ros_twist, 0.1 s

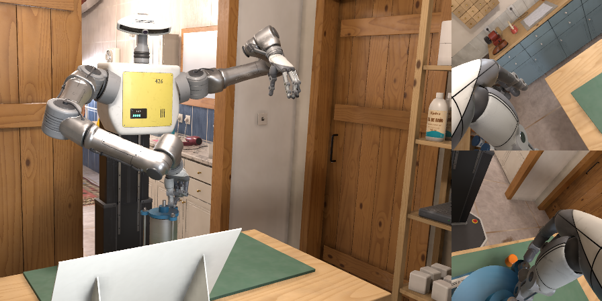R 527 -91 185, 0 1 -100, -67 74 0, 4, tips 18 37 122, 19 66 124, 7 48 68, -11 46 60. L 522 340 553, 0 0 -100, -100 0 0, 104, tips 9 10 133, 25 -112 135, 7 -113 135, -11 -113 131. Base. Camera 1878 -829 626, -81 56 -16, 56 83 4

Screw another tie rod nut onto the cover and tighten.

right_twist: {linear: {x: -0.003, y: 0.001, z: -0.005}, angular: {x: 0.00, y: -0.03, z: 1.99}}
right_gripper: {position: 0.007}
right_thumb: {thumb_x: 0.000, thumb_y: 0.000, thumb_z: 0.000}
right_index: {index_x: 0.000, index_y: 0.000, index_z: 0.000}
right_middle: {middle_x: 0.000, middle_y: 0.000, middle_z: 0.000}
right_ring: {ring_x: 0.000, ring_y: 0.000, ring_z: 0.000}
left_twist: {linear: {x: 0.002, y: 0.004, z: -0.002}, angular: {x: 0.00, y: 0.00, z: 0.00}}
left_gripper: {position: 0.104}
left_thumb: {thumb_x: 0.000, thumb_y: 0.000, thumb_z: 0.000}
left_index: {index_x: 0.000, index_y: 0.000, index_z: 0.000}
left_middle: {middle_x: 0.000, middle_y: 0.000, middle_z: 0.000}
left_ring: {ring_x: 0.000, ring_y: 0.000, ring_z: 0.000}
cmd_vel: {linear: {x: 0.000, y: 0.000}, angular: {z: 0.00}}
